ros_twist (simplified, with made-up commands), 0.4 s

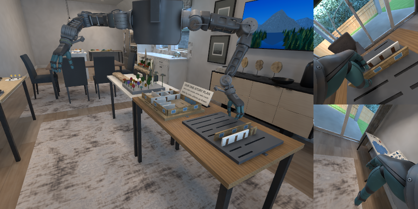R 391 -471 1207, 0 0 -100, 100 -1 0, 96, tips 15 -12 123, 21 106 124, 4 106 125, -13 107 122. L 269 526 942, 4 3 -100, -81 -59 -5, 35, tips 15 -22 124, 23 -71 125, 6 -72 126, -10 -40 66. Base. Camera 1232 196 1366, -92 -14 -37, -16 99 2

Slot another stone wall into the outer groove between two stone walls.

right_twist: {linear: {x: 0.000, y: 0.000, z: 0.000}, angular: {x: 0.00, y: 0.00, z: 0.00}}
right_gripper: {position: 0.096}
right_thumb: {thumb_x: 0.000, thumb_y: 0.000, thumb_z: 0.000}
right_index: {index_x: 0.000, index_y: 0.000, index_z: 0.000}
right_middle: {middle_x: 0.000, middle_y: 0.000, middle_z: 0.000}
right_ring: {ring_x: 0.000, ring_y: 0.000, ring_z: 0.000}
left_twist: {linear: {x: 0.050, y: 0.221, z: -0.016}, angular: {x: -0.01, y: -0.02, z: 0.00}}
left_gripper: {position: 0.035}
left_thumb: {thumb_x: 0.000, thumb_y: 0.000, thumb_z: 0.000}
left_index: {index_x: 0.000, index_y: 0.000, index_z: 0.000}
left_middle: {middle_x: 0.000, middle_y: 0.000, middle_z: 0.000}
left_ring: {ring_x: 0.000, ring_y: 0.000, ring_z: 0.000}
cmd_vel: {linear: {x: 0.000, y: 0.000}, angular: {z: 0.000}}
